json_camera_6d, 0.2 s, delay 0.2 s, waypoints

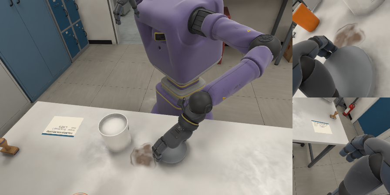R -80 -357 798, 10 74 66, -85 41 -34, 83, tips 17 -11 104, 26 92 107, 7 92 107. L 87 179 626, 9 75 65, 85 -40 35, 83, tips 17 20 99, 26 -102 100, 7 -102 100. Camera 568, -9 -74 -66
{"right": {"position": [-0.080, -0.357, 0.798], "rotation": [0.524, 0.530, -0.667, -0.847, 0.411, -0.338], "gripper": 0.083, "thumb": [0.017, -0.011, 0.104], "index": [0.026, 0.092, 0.107], "middle": [0.007, 0.092, 0.107]}, "left": {"position": [0.087, 0.179, 0.626], "rotation": [-0.525, -0.520, 0.673, 0.846, -0.403, 0.349], "gripper": 0.083, "thumb": [0.017, 0.020, 0.099], "index": [0.026, -0.102, 0.100], "middle": [0.007, -0.102, 0.100]}}

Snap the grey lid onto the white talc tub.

{"right": {"position": [-0.080, -0.357, 0.798], "rotation": [0.523, 0.529, -0.668, -0.847, 0.410, -0.338], "gripper": 0.083, "thumb": [0.017, -0.011, 0.104], "index": [0.026, 0.092, 0.107], "middle": [0.007, 0.092, 0.107]}, "left": {"position": [0.083, 0.164, 0.614], "rotation": [-0.523, -0.529, 0.668, 0.847, -0.409, 0.339], "gripper": 0.083, "thumb": [0.017, 0.008, 0.104], "index": [0.026, -0.090, 0.103], "middle": [0.007, -0.098, 0.102]}}
